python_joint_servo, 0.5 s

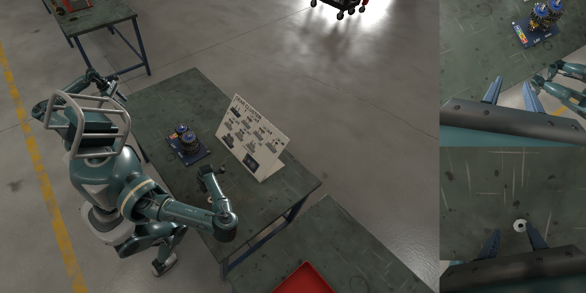R joints 103 69 -122 131 -102 71 60, 332 -269 61, 4 0 -100, 6 -100 0, 53. L joints 108 105 -90 116 -67 84 -37, 340 410 240, 30 -39 -87, -78 -62 1, 43. Torso joints 331. Base. Camera -49 -707 1213, 44 42 -80, 68 -73 -1
right.servo_j([1.804, 1.201, -2.136, 2.292, -1.776, 1.241, 1.050])
right.gripper.move(0.053)
left.servo_j([1.890, 1.824, -1.573, 2.031, -1.176, 1.475, -0.639])
left.gripper.move(0.043)
torso.move(0.331)
base.move(0.000, 0.000, 0.000)

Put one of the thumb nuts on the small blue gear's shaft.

right.servo_j([1.787, 1.297, -2.134, 2.297, -1.775, 1.273, 1.007])
left.servo_j([1.891, 1.824, -1.572, 2.032, -1.176, 1.476, -0.638])
